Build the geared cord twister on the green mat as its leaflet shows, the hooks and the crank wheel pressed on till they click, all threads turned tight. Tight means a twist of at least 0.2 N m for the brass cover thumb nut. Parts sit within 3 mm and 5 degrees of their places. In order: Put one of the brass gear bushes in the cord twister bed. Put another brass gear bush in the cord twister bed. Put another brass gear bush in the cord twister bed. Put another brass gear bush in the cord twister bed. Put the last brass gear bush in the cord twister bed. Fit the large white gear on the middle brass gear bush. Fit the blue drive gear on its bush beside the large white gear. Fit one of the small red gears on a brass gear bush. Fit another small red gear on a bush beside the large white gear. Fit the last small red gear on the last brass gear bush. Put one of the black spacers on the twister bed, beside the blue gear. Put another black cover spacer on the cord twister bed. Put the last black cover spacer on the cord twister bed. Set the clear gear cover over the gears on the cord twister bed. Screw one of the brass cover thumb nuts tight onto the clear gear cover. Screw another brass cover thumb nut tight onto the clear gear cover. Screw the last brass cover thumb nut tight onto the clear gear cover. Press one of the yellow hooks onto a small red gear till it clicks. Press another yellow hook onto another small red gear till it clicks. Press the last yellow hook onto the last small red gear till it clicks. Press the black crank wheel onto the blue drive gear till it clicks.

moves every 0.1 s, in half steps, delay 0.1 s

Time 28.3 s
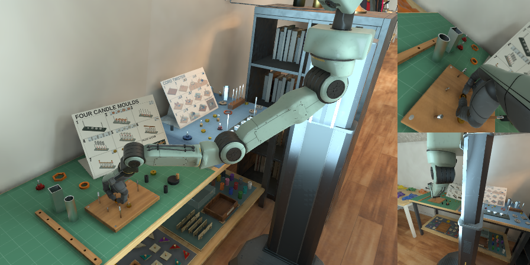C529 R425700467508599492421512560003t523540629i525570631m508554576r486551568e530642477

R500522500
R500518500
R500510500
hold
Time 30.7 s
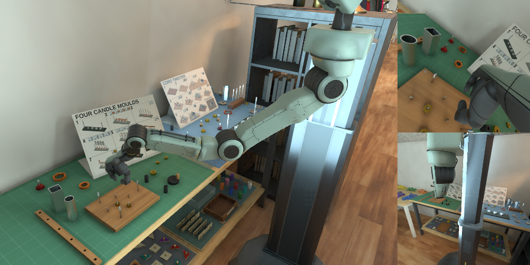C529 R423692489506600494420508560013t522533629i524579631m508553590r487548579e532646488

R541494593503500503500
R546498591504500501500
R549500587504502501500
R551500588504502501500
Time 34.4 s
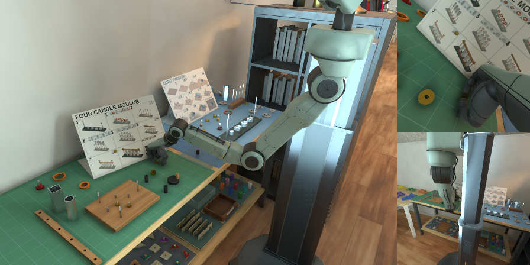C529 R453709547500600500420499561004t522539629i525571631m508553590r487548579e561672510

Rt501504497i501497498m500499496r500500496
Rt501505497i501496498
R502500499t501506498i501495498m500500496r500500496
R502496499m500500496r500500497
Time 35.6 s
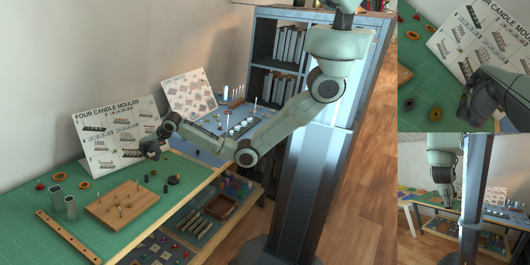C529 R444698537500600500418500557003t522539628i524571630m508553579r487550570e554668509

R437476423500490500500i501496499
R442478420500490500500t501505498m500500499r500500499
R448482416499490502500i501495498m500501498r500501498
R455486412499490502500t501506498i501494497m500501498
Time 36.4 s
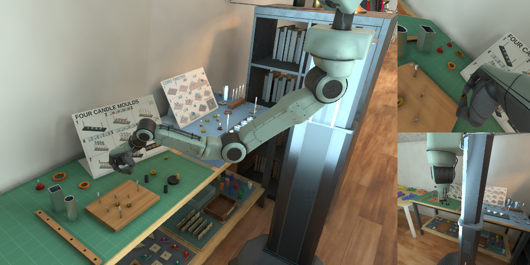C529 R423691498500600501410500544003t522539629i524570631m508554576r486552567e536652494

R485506408499490502500
R488514419499492502500
R493522446
R497528474498498499500
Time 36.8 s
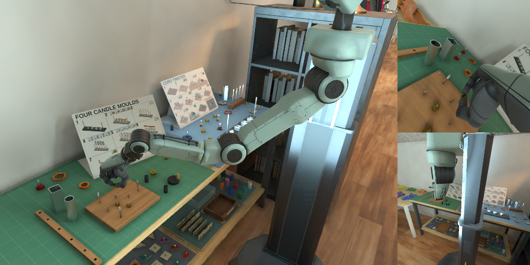C529 R419693479500600501408500539003t522539629i524570631m508554576r486552567e533648485

R500520494498498499500
R500506500
hold
hold
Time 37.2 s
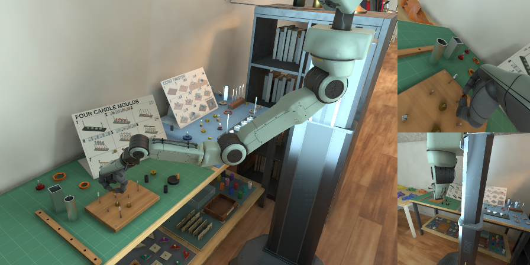C529 R419697477501600500407500538003t522539629i524570631m508554576r486552567e533648483

R501504498505500497500
R501506498509500492500
R499506496512500489500
R499506496512500489500
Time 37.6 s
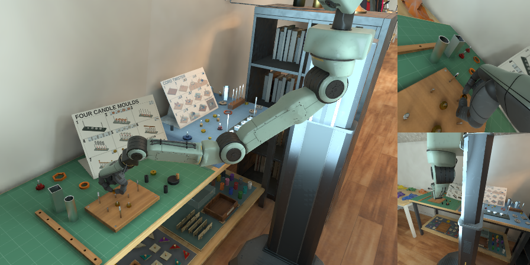C529 R419698477504600505408502538003t522539629i524570631m508554576r486552567e532646482

R501508498
R502508501
R502506501
R500506500
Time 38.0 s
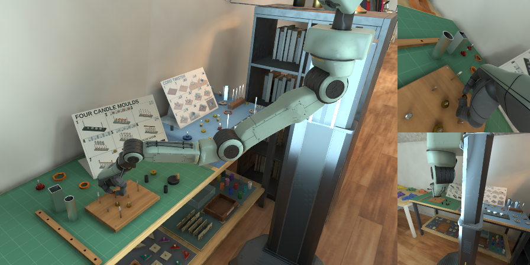C529 R420699477508599508408505538003t522539629i524570631m508554576r486552567e529641481

R500506500
R500506500
R500514500
R500520500
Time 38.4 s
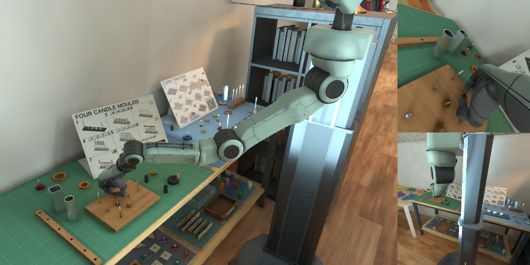C529 R420701477508599508408505538003t522539629i524570631m508554576r486552567e529642481

R500518500
R500510500
R500504500
hold
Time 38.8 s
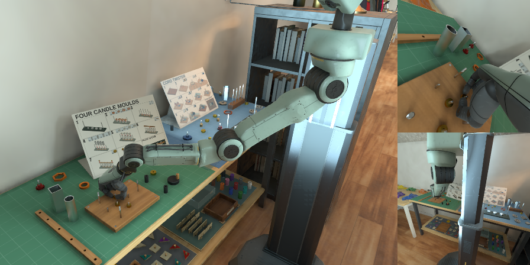C529 R420704477508599508408504538003t522539629i524571631m508554576r486552567e529641481

hold
Rt501503499i501496498
Rt500501500i500499500
Rt500499500i500501500
hold
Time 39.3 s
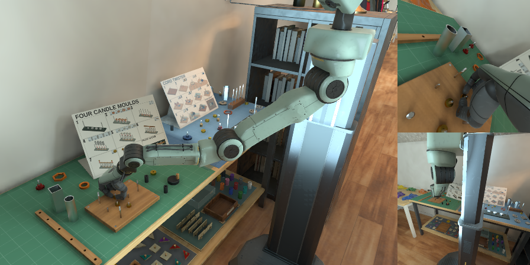C529 R420704477508599508408504538004t522539629i524571631m508554576r486552567e529641481

Rt500498500i500502500
Rt500498500
Rt500495500i499506500m500500501r500500501
Rt500495500i498510500m500499506r500498505
Rt500497500i498510500m500498509r500497508
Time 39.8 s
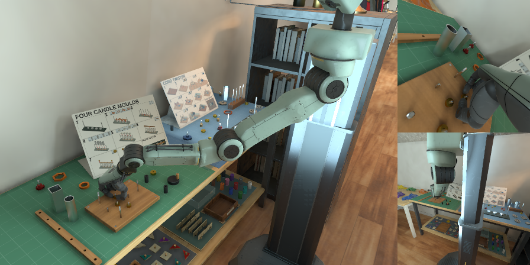C529 R420705477508599508408504538008t522536629i524573631m508554576r486552568e529641481

Rm500498509r500497508
R499490502m500500507r500499506
R500470506r500500504
R500460529i500498500m500501502
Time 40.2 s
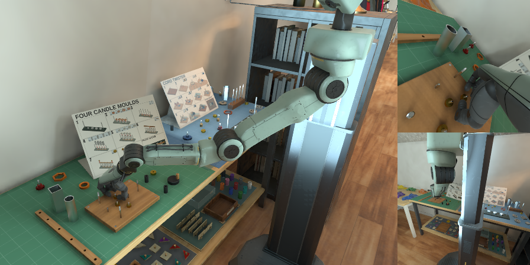C529 R420704477508599508408504538015t522533629i523583631m508552587r487548577e529641481

R502464565498500501500i500496500m500500501
R507476592r500500501
R514488602498500501500i500498500
R525494601497500503500
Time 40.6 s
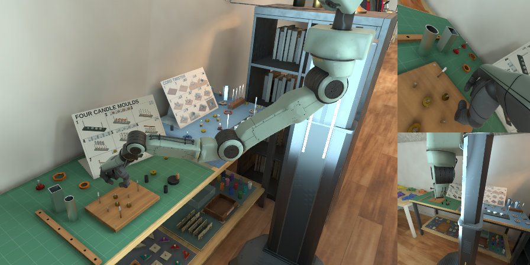C529 R420696490507599507408504538014t522533629i523580631m508552589r487549579e531645488

R539496595497500503500
R550496592497500503500
R557498590
R560502588498500501500
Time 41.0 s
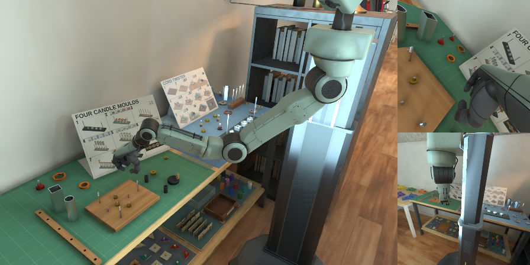C529 R428695511504600505407502538013t522533629i523579631m508552589r487548580e539656499

R561502584498500501500
R563502583498500501500
R566500582498500501500
R568500582498502501500
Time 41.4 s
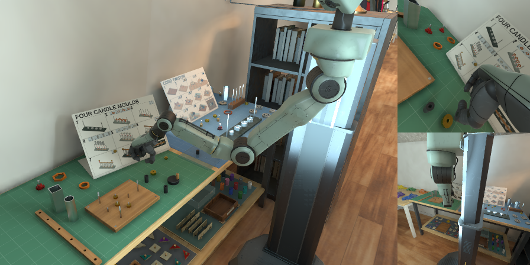C529 R442695530502600503407500537013t522533629i523579631m508552589r487548580e551665508

R566502582498502501500
R562506579498500501500
R560512574498500501500
R546520557
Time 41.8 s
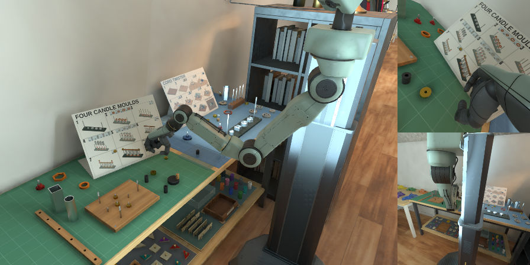C529 R456696548500600501407499538013t522533629i523579631m508552589r487548580e561671515

R526528533498500499500
R509526513
R503514503
hold
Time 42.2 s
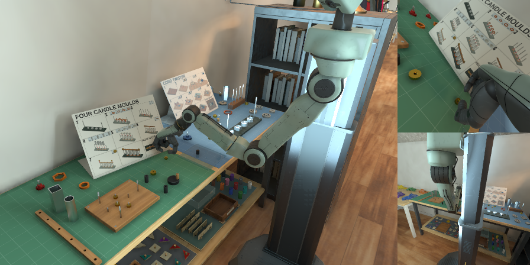C529 R463701557499600499407499538013t522533629i523579631m508552589r487548580e567674517

hold
R498512501
R497526503502500499500
R498532501
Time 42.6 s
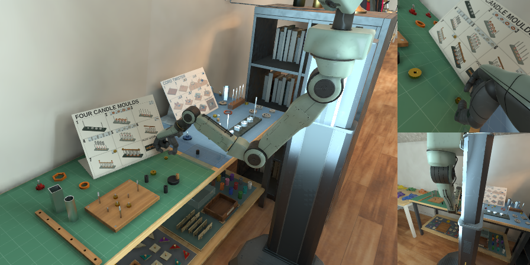C529 R463702557499600500407499538013t522533629i523579631m508552589r487548580e567674517

R500528500
R502522501
R502516501
R500512500
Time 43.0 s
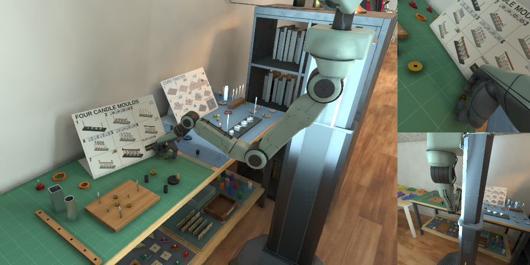C529 R463708557500600501407500538013t522533629i523579631m508552589r487548580e568675517

R500510500
hold
hold
Rt500501500i500499501
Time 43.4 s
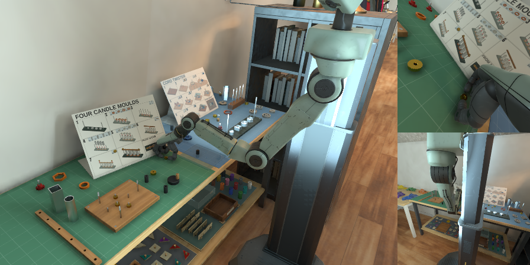C529 R463710558499600501407499538013t522533628i523579630m508552589r487548580e569675516

Rt500504500i500496501
hold
Rt500504500i500496501
Ri500496501
Rt500502500i500496501
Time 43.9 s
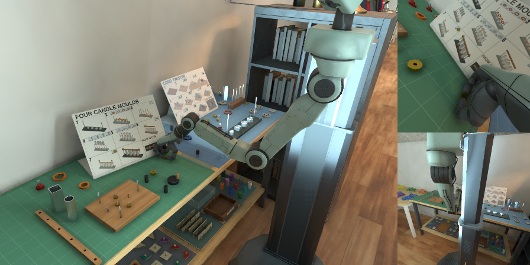C529 R463710558499600501407499538006t522538629i524574630m508552589r487548580e569675516

Rt500502500i501496501
Rt500499500i500499500
Rt500501499i500498499m500500499r500500498
Rt501504498i501496498m500500496r500500496
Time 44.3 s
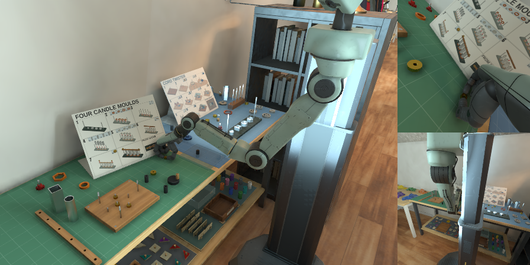C529 R463710558499600501407499538005t522538629i524572630m508552589r487548580e568675516

Rt501505497
R502500499t501506498i501494499m500500496r500500496
R501496498i500494498m500500496r500500497
R501490498m500500496r500500497
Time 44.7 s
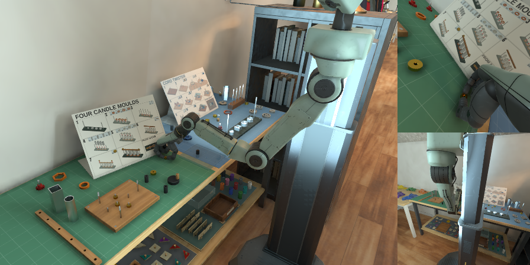C529 R463710557500600501407499538003t523539628i525571630m508552584r487549575e569675516

R499482498t500506498i501494497m500500496r500501497
R494466492500498500500m500500496r500501497
R485454481500496500500
R465456454498490499500i501493497m500501497r500501497
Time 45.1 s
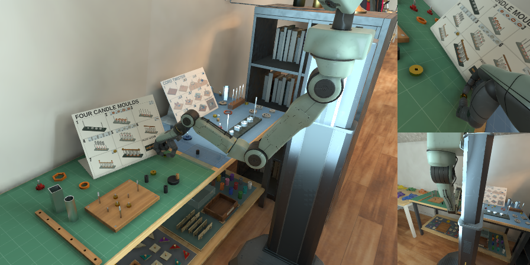C529 R462704556500600501407499537003t522539628i524570630m508552579r487550571e567674517

R446466428498484499500
R437476417501482498500
R435478414500482500500m500501499r500501499
R435480414500482500500
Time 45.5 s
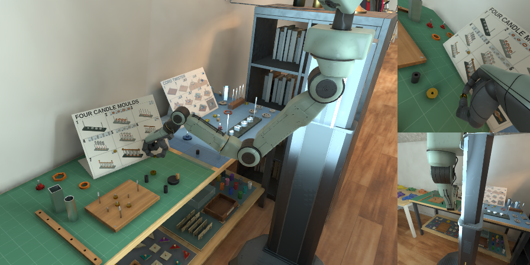C529 R450697540500600501403500526003t522539628i524570631m508553577r486550568e559670514

R438482413500482500500
R441482410499482502500
R446486407499482502500
R451488404499482502500
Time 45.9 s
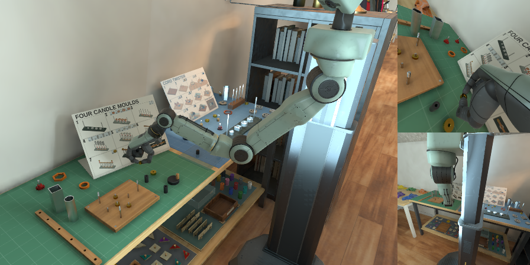C529 R436693520501600501401501512003t522539628i524570631m508554576r486551568e548663508

R456488402499482502500
R461492399499482502500
R465494398498482501500
R470496395498482501500
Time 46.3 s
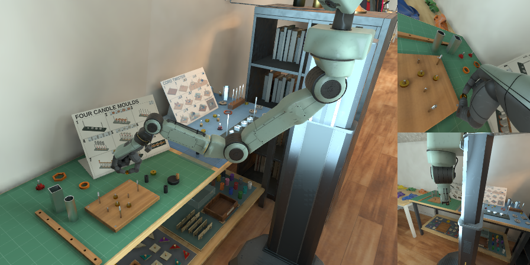C529 R426691498501600501400501498003t522539628i524570631m508554576r486551568e540657501

R474498397499482502500
R477498395499482502500
R478500396499482502500
R479506400500482500500
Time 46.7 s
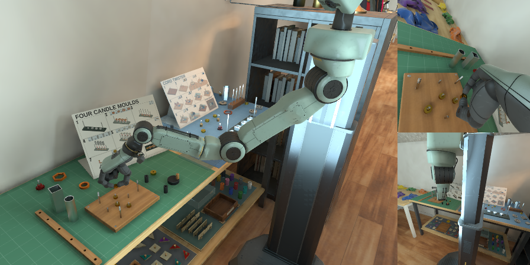C529 R420691475500600501401500484003t522539628i524570631m508554576r486551568e534650492

R481512409500484500500
R488522440498490501500
R496530472
R498522493
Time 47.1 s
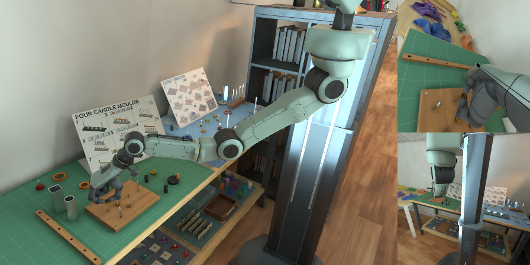C529 R417695458501600501403501474003t522539628i524570631m508554576r486551568e529643484

R500508500499500502500
hold
hold
R500506500496500507500
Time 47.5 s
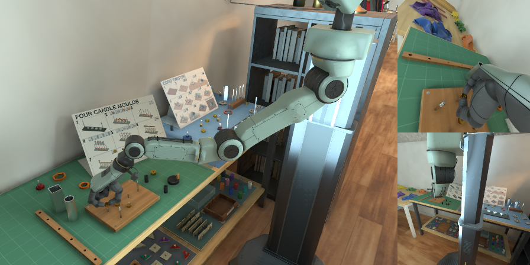C529 R417697457500600500403500474003t522539628i524570631m508554576r486551568e530643483

R502512501494500513500
R503512503495500509500
R502508501
R500508500
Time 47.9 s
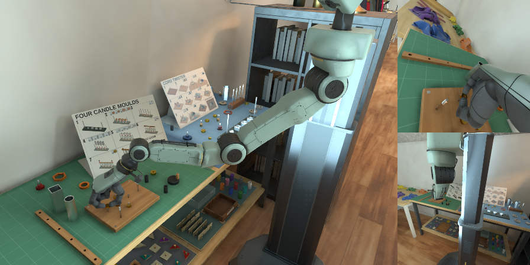C529 R417699457494600497404493474003t522539628i524570631m508554576r486551568e533648484

R500510500
R500508500
R500506500
R500514500
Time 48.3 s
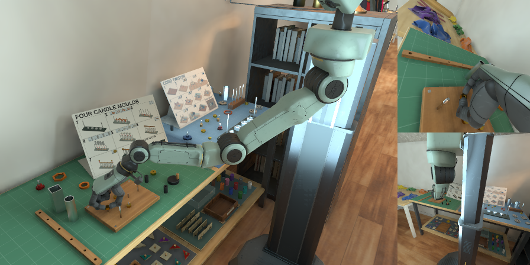C529 R417701457494600497404494474003t522539628i524570631m508554576r486551568e533648484

R500520500t502506498
R502518501
R502512501
hold
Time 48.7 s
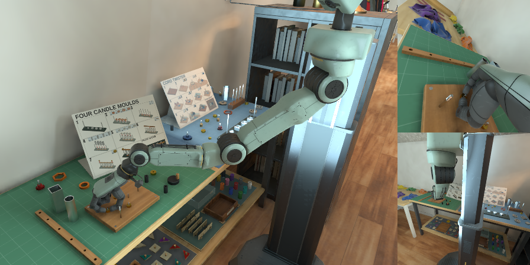C529 R417704457494600497404494474004t523539628i524570631m508554576r486551568e533648484

hold
hold
R501500498t500503499i500496498
Rt500500499i500499500
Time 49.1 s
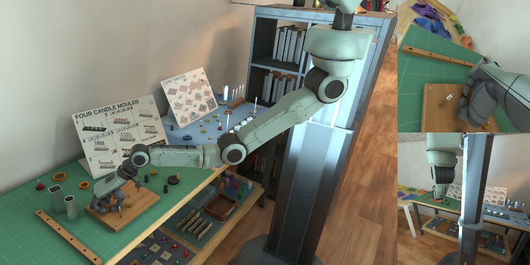C529 R417705457494600497404494474004t523539628i524570631m508554576r486551568e533648484

Rt500499500i500501500
R500500500
Rt500499500i500501499
Ri500501500
Rt500495500i499505500m500500501r500500501
Rt500494501i499507500m500499506r500498505
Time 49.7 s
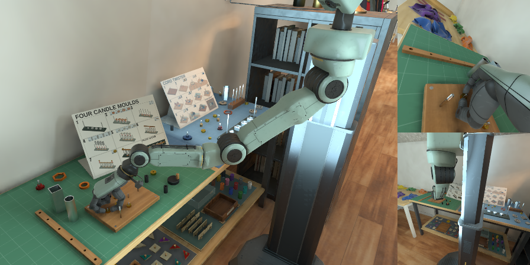C529 R417705457494600497404494474006t523537628i524572631m508554576r486551568e533648484

Rt500496500m500500507r500499506
Rm500500507r500499507
R502488501m500500506r500499506
R501466502m500499505r500499505
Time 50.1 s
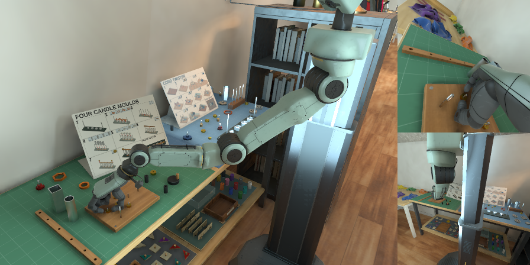C529 R417705457494600497404494474015t523532628i523579631m508554583r486550574e533648484

R506446514500502500500t500501500m500499504r500499503
R518432537500508500500
R531436559501514498500
R540452578501520498500
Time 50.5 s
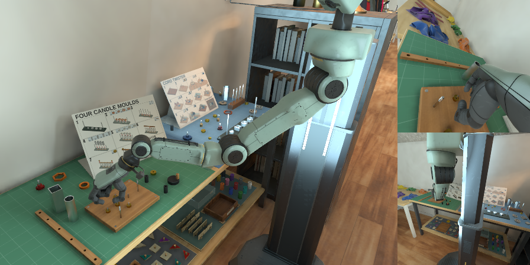C529 R419694461493600497403493477013t523533628i523579631m508553589r487548579e535651486

R544472590501522498500
R547488597501522496500
R547494597501520496500
R547498597501520496500
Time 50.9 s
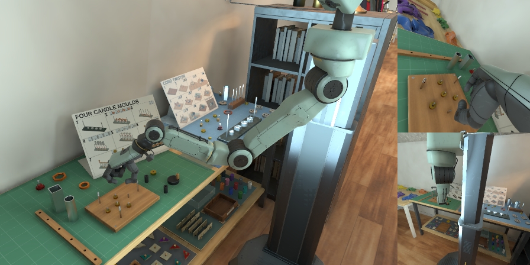C529 R428687480494600498400494492013t523533628i523579631m508553589r487548579e543660493

R549502598501522496500
R549502598501522498500
R549502596501522498500
R551502596501522496500
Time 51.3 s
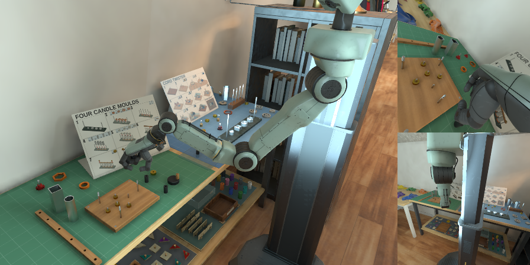C529 R439686502494600499401494509013t523533628i523579631m508553589r487548579e551666500

R551502596501522496500
R552504594501522498500
R556506594501522498500
R557504592501522496500
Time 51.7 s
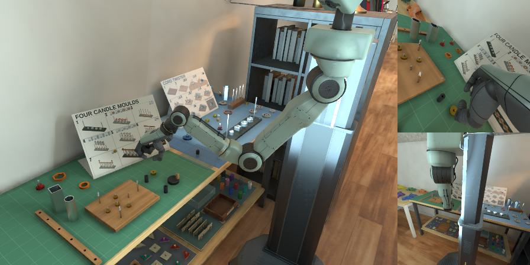C529 R451687523495600500403495525013t523533628i523579631m508553589r487548579e559671506

R558506592501522496500
R559506590501522498500
R561506589501520498500
R562506587501520498500
